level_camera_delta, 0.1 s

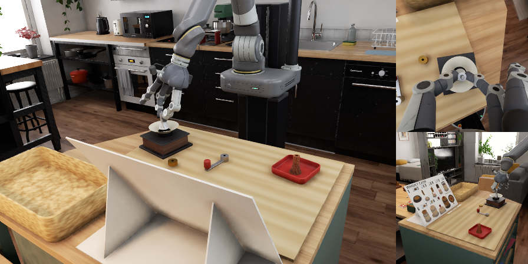R -143 395 1054, -38 91 -13, -52 -10 85, 12, tips 0 -19 175, 30 108 170, 0 16 178, -30 94 177. Base. Camera 534, -2 41 91, 100 6 0

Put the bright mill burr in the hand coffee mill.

R500503500500500500489t500514494i500501499m500478490r500500500 B500500500
